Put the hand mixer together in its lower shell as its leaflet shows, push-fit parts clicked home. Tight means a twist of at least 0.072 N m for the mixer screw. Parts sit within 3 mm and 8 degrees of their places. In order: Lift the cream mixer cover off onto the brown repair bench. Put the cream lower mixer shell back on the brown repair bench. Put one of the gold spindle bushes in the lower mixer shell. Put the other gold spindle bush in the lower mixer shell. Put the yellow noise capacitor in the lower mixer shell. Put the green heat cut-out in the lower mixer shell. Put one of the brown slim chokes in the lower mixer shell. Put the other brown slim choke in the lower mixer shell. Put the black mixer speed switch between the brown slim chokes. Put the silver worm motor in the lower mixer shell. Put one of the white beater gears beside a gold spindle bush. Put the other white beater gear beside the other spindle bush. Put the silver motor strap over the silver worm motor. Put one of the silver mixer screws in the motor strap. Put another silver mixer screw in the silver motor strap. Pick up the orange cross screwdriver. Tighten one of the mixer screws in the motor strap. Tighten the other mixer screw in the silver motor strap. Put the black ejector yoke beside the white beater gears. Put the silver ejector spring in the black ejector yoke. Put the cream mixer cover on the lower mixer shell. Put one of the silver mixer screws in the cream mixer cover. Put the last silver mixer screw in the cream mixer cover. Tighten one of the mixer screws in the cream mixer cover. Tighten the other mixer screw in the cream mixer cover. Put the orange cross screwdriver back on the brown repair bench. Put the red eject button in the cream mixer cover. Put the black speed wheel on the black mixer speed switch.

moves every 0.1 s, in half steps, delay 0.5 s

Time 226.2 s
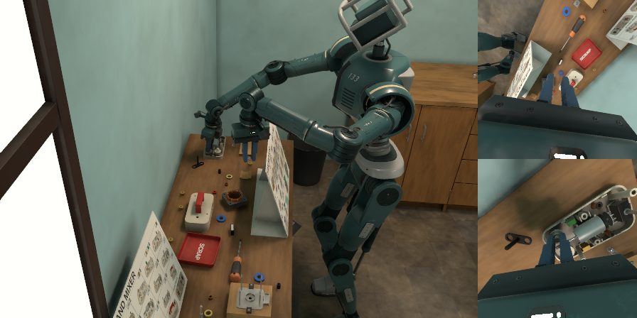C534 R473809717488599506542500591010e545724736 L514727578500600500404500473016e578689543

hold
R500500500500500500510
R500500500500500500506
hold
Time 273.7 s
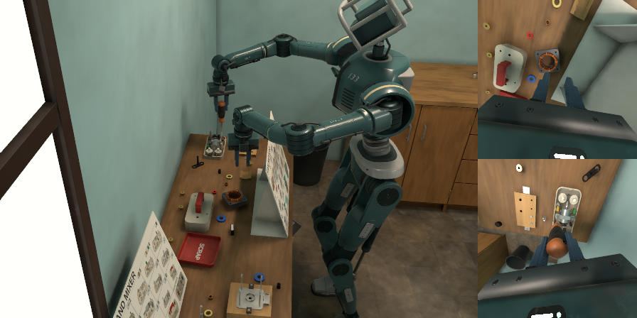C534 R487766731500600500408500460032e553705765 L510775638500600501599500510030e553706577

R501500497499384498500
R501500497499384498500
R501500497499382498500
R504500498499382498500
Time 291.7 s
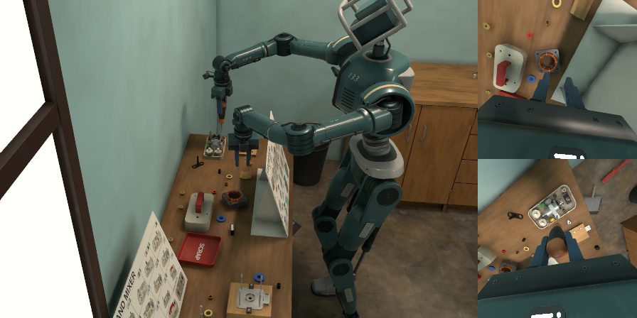C534 R487767730500600500541500591031e553704765 L510775638500600501599500510030e553706577

R498508501499616503500
R498508501499618503500
R498508501501618502500
R499508503501616502500
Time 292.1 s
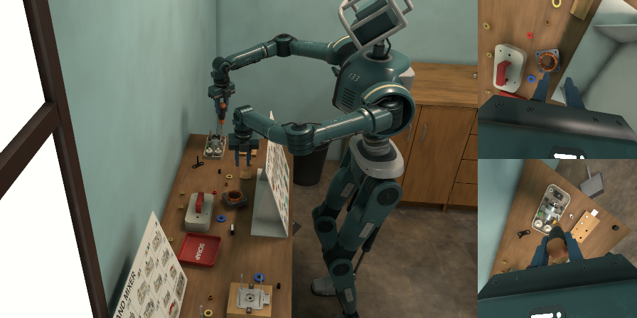C534 R487768730500600501585500553031e553705764 L510775637500600501599500510030e553706577

R499508503499618503500
R499508503499618503500
R499508503501616502500
R499508503501616502500
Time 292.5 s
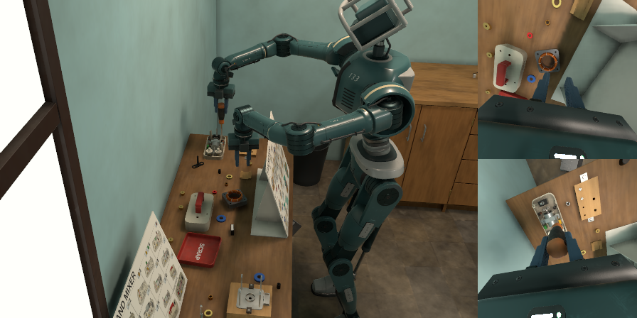C534 R487768730500600500595500468031e553704764 L510774638500600501599500510030e553706577

R500508504499618503500e504500505
R502508504499618503500e502498504
R501508502501618502500
R503508501501616502500
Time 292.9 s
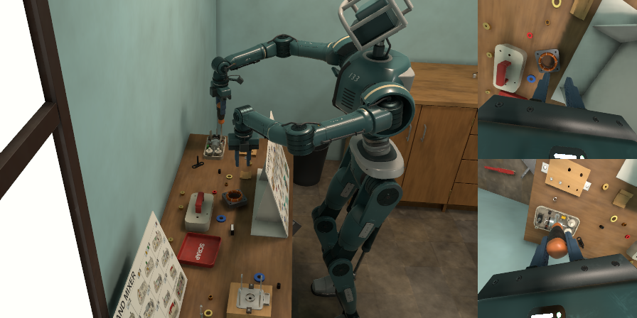C534 R486768730500600500534500406031e553705764 L510774638500600501599500510030e553706577

R503508503499618503500
R503508503499618503500
R503508501499618503500
R502508499501616502500
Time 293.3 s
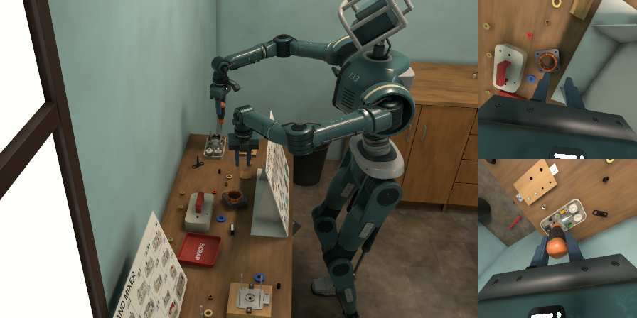C534 R486768731500600500449500414031e553705764 L510774638500600501599500510030e553706577

R502508499500608500500
R500500500498568501500
R501494502498516501500
R500492500500456500500
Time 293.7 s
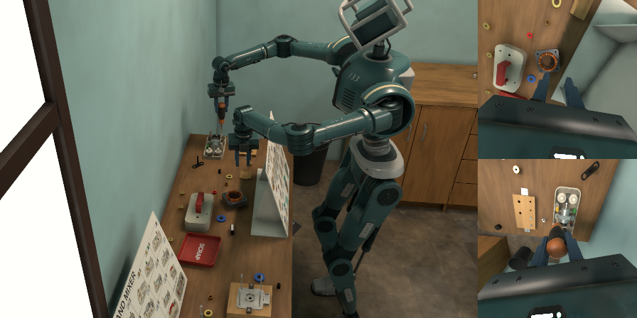C534 R487768731500600500401500486031e553706765 L510774638500600501599500510030e553706577

R497494499499408498500
R497498499499388498500
R498498501499384498500e497490499
R498498501500386500500
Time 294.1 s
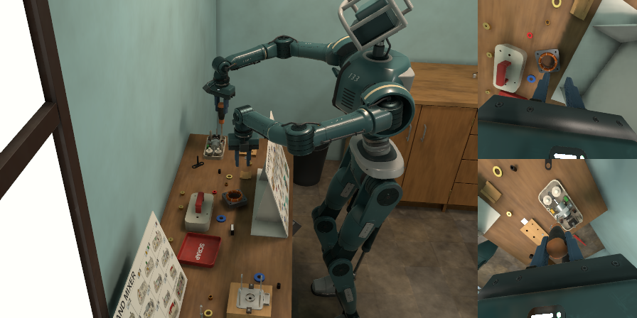C534 R487768731500600500416500555031e554707765 L510775637500600501599500510030e553706577

R497498499500386500500
R497500499499384498500
R497500499499384498500
R499500498499386498500
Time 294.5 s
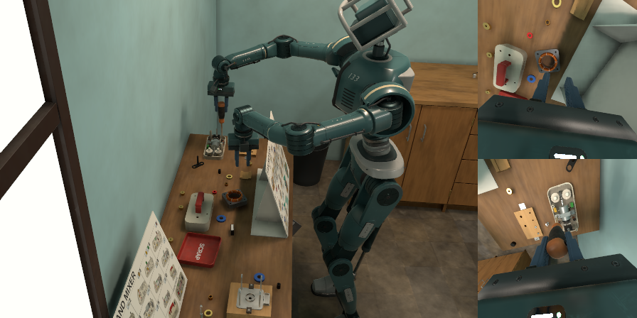C534 R487767731500600500400500501031e554706765 L510775637500600501599500510030e553706577

R499500498499386498500
R500500496499384498500
R501500497500384500500
R501498497500384500500
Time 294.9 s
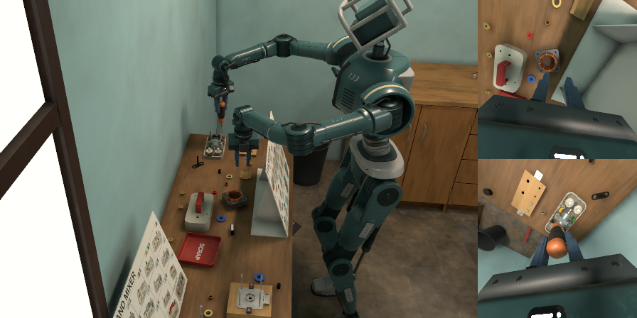C534 R486767731500600500436500423031e553705764 L510775638500600501599500510030e553706577

R502498499499384498500
R502500499499384498500
R502500499499386498500
R504500498501384497500e497490499
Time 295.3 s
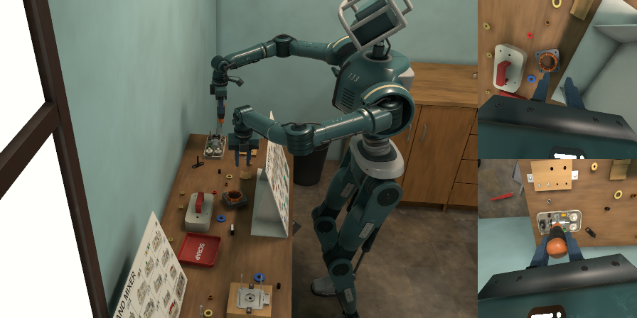C534 R486767730500600500519500402031e553705764 L510775638500600501599500510030e553706577

R503500501501384497500
R503498501499384498500
R503500501498386496500
R503500501499386498500
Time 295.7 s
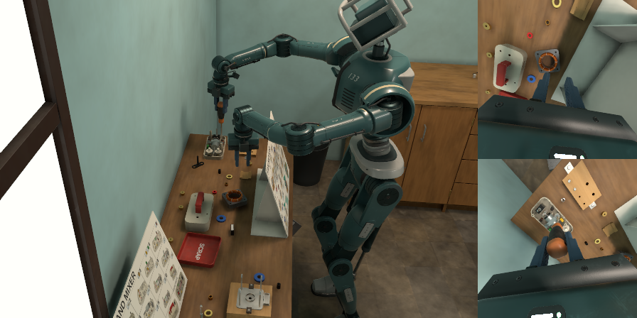C534 R487767730499600500588500453031e553705764 L510775638500600501599500510030e553706577

R503500501499392498500
R501500502499432498500
hold
hold
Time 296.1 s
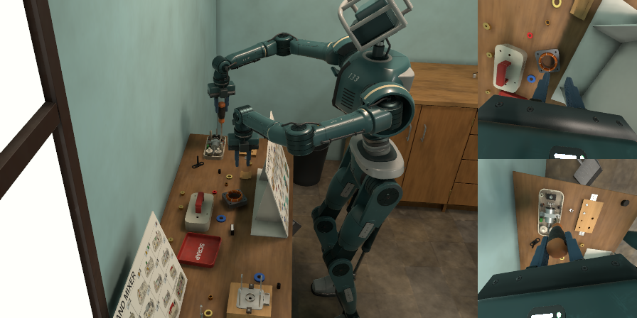C534 R487767730500600500592500539031e553704765 L510775637500600501599500510030e553706577

hold
R500502500
R500510500
R501520502501506502500
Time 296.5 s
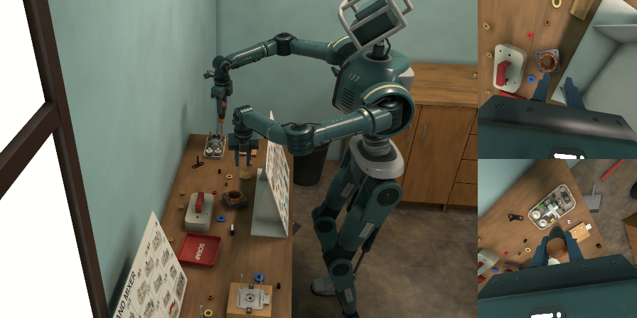C534 R488767730500600500543500590031e553704765 L510775638500600501599500510030e553706577

R500518500501538502500
R498516501501574502500
R496512502500582500500
R499512503500572500500
R501510502501566502500
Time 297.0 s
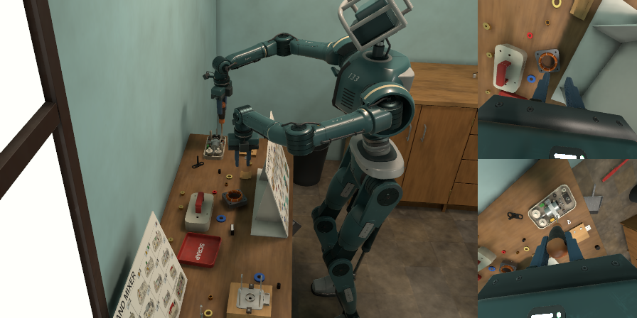C534 R487767730500600500542500591031e553704765 L510775638500600501599500510030e553706577

R500510500501566502500
R498508501500566500500
R498508501500564500500
R499508503501564502500
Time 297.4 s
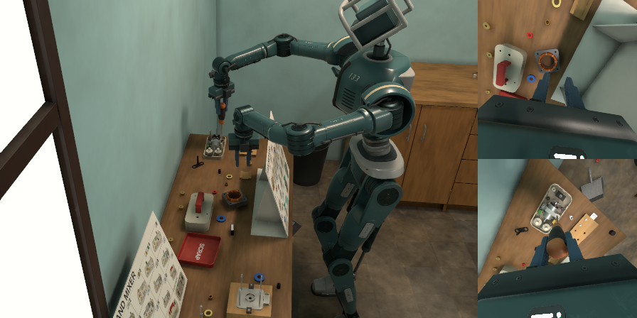C534 R487768730500600500577500564031e553705764 L510775637500600501599500510030e553706577

R501508502501564502500
R499508503501566502500
R499508503500564500500
R499508503500552500500
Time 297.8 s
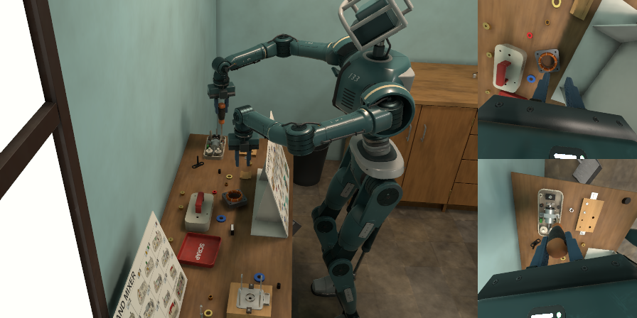C534 R487768730500600500598500520031e553705764 L510775637500600501599500510030e553706577

R500500500500486500500
hold
hold
R500500500500500500500
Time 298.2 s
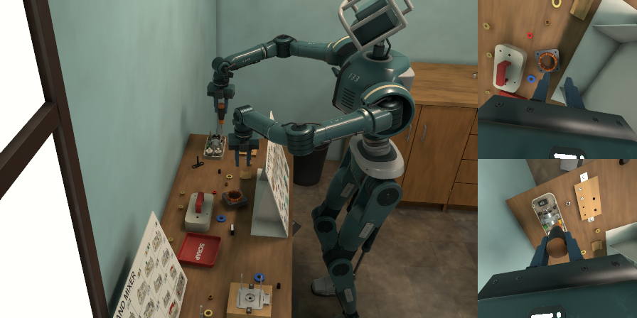C534 R487768730500600500596500472031e553706764 L510774637500600501599500510030e553706577

hold
R500496500
R500484500
R498470501500494500500
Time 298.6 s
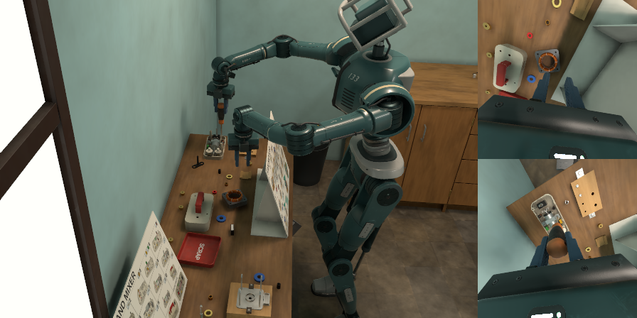C534 R487768730500600500594500467031e553706764 L510775638500600501599500510030e553706577

R494466501500480500500
R489470500500460500500
R483482501500440500500
R477492503501426497500
R475496502501420497500
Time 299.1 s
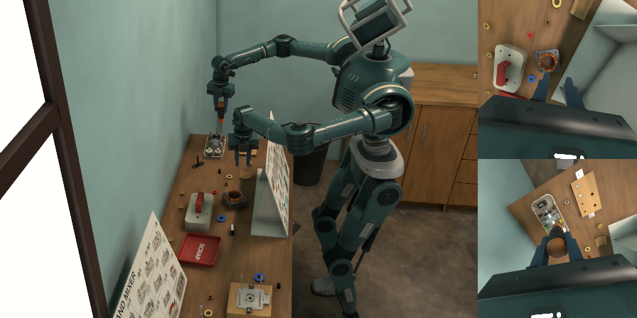C534 R486765730500600500595500468031e553705764 L510775638500600501599500510030e553706577

R477498502500418500500
R479498503500418500500
R479498503500422500500
R481500502499430498500
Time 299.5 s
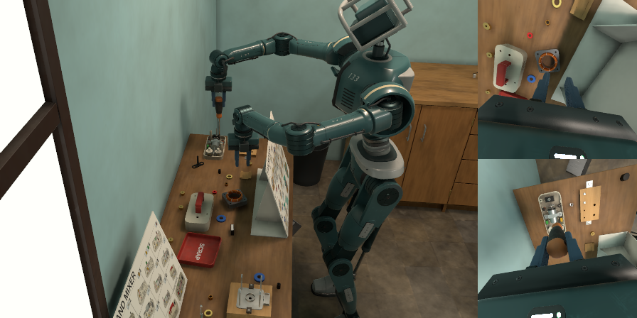C534 R484760730500600500600500504031e552703763 L510775638500600501599500510030e553706577

R481500502499438498500
R483500501500448500500
R485502500500456500500
R487508501500466500500
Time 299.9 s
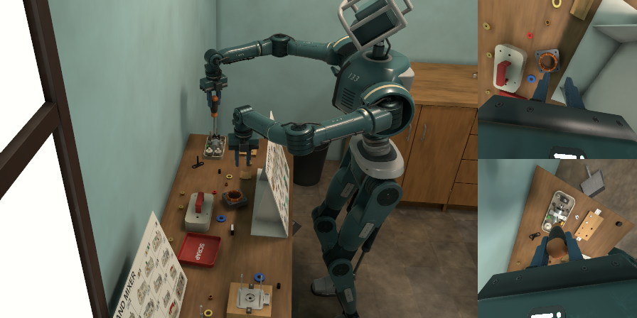C534 R479760731500600500579500561031e549702758 L510775638500600501599500510030e553706577

R492512501500478500500
R496512502
R498510501500498500500
R500506500
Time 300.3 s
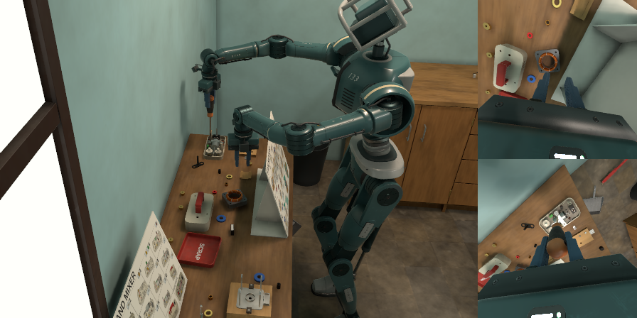C534 R475760731500600500544500590031e546702754 L510775638500600501599500510030e553706577

hold
R500500500
hold
hold
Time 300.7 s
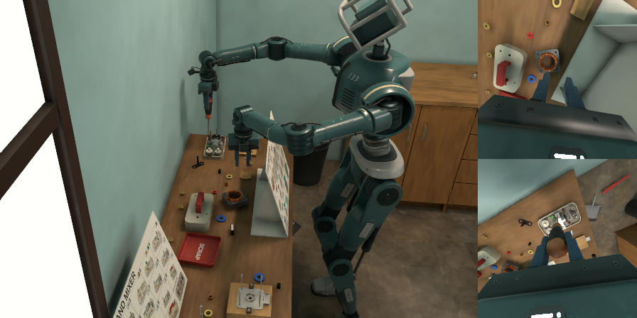C534 R473763731500600500532500595031e545703751 L510775638500600501599500510030e553706577

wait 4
R500502500
R501512497
R501518497
R501514497
R500508500503510501500
R499508498501546502500
R499508498501578502500
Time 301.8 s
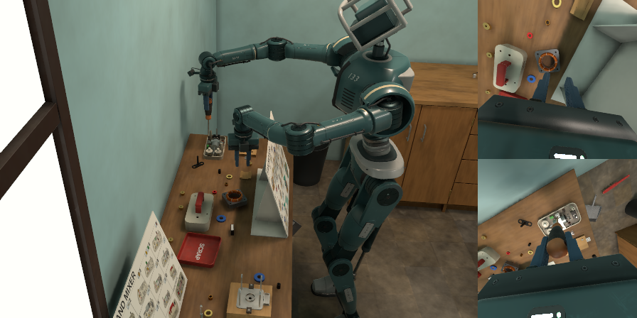C534 R473763731500600500532500595031e545704751 L510775638500600501599500510030e553706577

R497508499501588502500
R497508499499590503500
R497508499499592503500
R498508501499592503500
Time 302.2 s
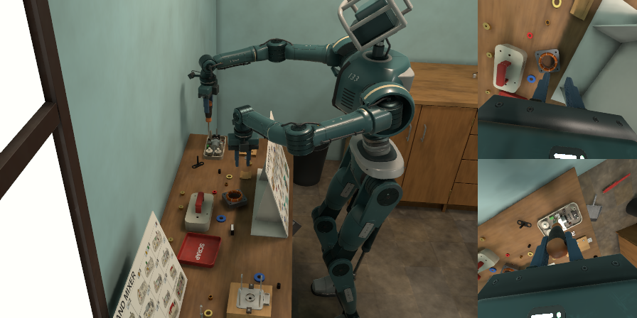C534 R473766731500600500535500594031e545705751 L510775638500600501599500510030e553706577

R498508501499590503500
R496508502499590503500
R496508502499590503500
R496508502501592502500
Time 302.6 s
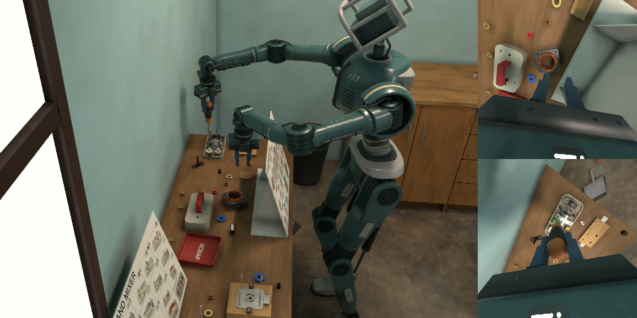C534 R473767730500600501584499555031e545706749 L510774637500600501599500510030e553706577

R498508501501592502500
R499508503499590503500
R499508503499590503500
R499508503501592502500
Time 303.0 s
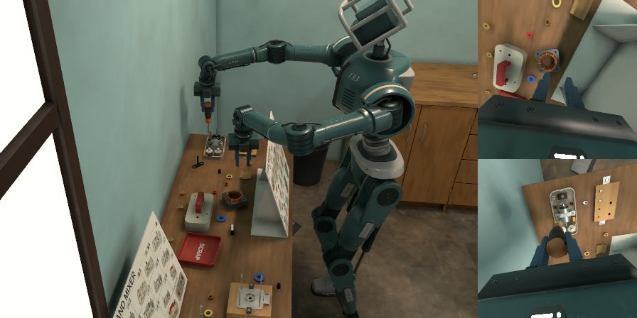C534 R472767730500600500599500488031e544706749 L510774637500600501599500510030e553706577

R499508503501592502500
R499508503499590503500
R502508504499590503500
R501508502501592502500
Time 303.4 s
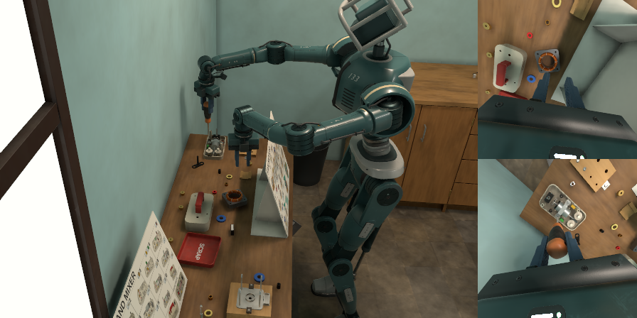C534 R472767731500600500568500427031e544706748 L510775637500600501599500510030e553706577

R501508502501592502500
R501508502501590502500
R503508503499590503500
R503508501499590503500
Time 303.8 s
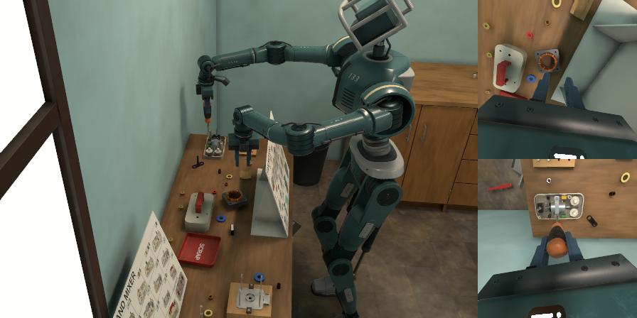C534 R472767731500600500505500400031e544707748 L510774637500600501599500510030e553706577

R503508501499592503500
R503508501501592502500
R503508501499590503500
R502508499499590503500
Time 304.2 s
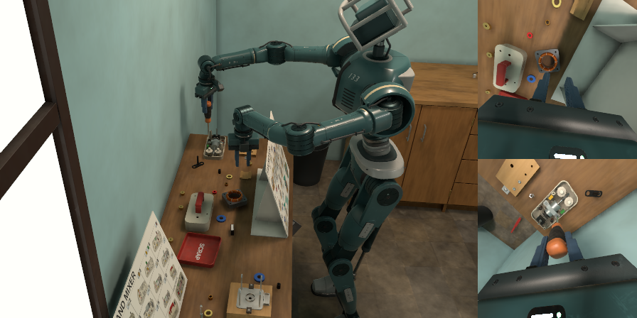C534 R472767732500600501439501421031e544707748 L510774637500600501599500510030e553706577

R502508499498592501500
R502508499498592501500
R501508497499590503500
R501508497499576503500
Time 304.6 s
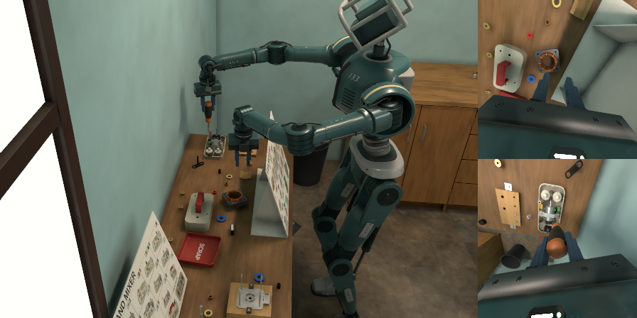C534 R473767732500600501402500479031e545707750 L510774637500600501599500510030e553706577

R500508500498540501500
hold
hold
R499500498500500500500
